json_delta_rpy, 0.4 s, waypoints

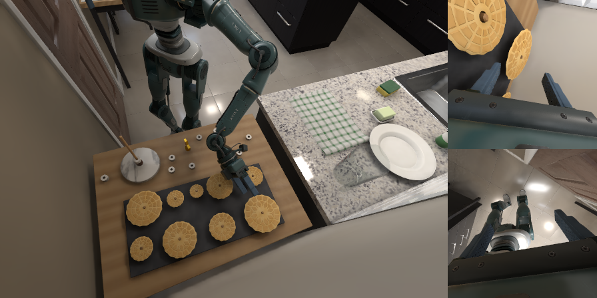R 234 -168 364, 0 0 -100, 0 -100 0, 110. L 466 658 81, 35 83 -43, 17 40 90, 75. Base. Camera 709 637 758, -45 -17 -88, -47 88 7

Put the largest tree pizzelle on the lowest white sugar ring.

{"right": {"position": {"x": 0.1, "y": 0.0, "z": -0.3}}, "left": {"position": {"x": 11.6, "y": 27.7, "z": -13.3}, "rotation": {"roll": 0.0, "pitch": 0.1, "yaw": -0.2}}, "base": {"forward": -0.1, "left": 0.0, "turn_left": 0.0}}
